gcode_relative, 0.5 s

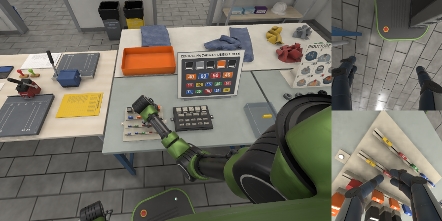R 559 -96 833, -4 16 -99, -48 86 16, 13, tips 0 -15 146, 12 14 147, -12 14 147. L 129 254 720, 4 2 -100, -99 11 -4, 126, tips 0 75 145, 12 -74 147, -12 -74 147. Base. Head -21 56. Camera 98 -25 1655, 52 -20 -83, -35 -94 0

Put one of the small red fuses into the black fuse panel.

T1 G91 G1 X-1.3 Y-0.1 Z-0.7 A0.0 B0.0 C0.0 S0.0
T1 M100 (thumb) 0.0 8.5 0.0
T1 M100 (index) 0.0 -9.1 -0.3
T1 M100 (middle) 0.0 -9.1 -0.3
